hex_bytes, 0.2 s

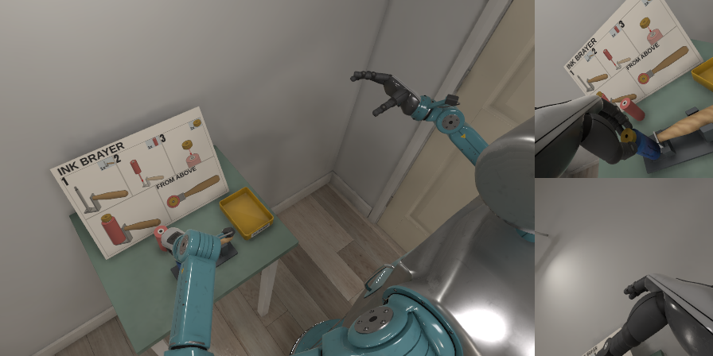R 280 557 695, -94 -4 -33, -32 -19 93, 96, tips 15 -12 123, 21 106 124, 4 106 125. L -171 854 389, 1 100 0, 79 -1 -61, 20, tips 15 -30 124, 24 -64 125, 6 -65 125. Base. Camera 976, 5 80 60, 100 -6 0

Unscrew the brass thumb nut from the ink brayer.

8008008008008008000008008008008008008008008008008068027FD81B809309F217FB81B80D8047F280B8017F480D800800800
